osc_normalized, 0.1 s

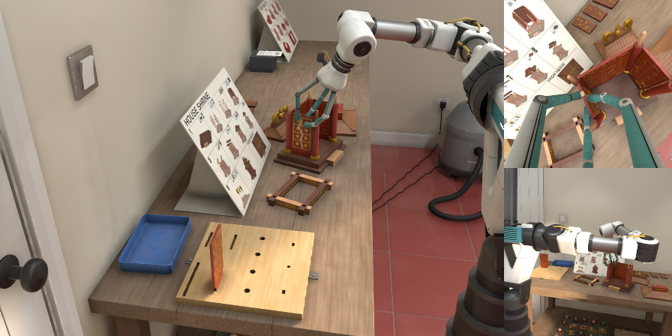R 488 -449 131, 47 -16 -87, -87 -24 -43, 15, tips 0 -18 200, 4 3 199, -16 9 200. Base. Camera 334 907 724, 20 -85 -49, -98 -22 -2

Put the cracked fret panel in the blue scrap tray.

[0.004, 0.021, 0.046, 0.000, 0.000, 0.000, 0.82, 0.000, 0.000, 0.000, 0.000, 0.000, 0.000, 0.000, 0.000, 0.000, 0.000, 0.000, 0.000]
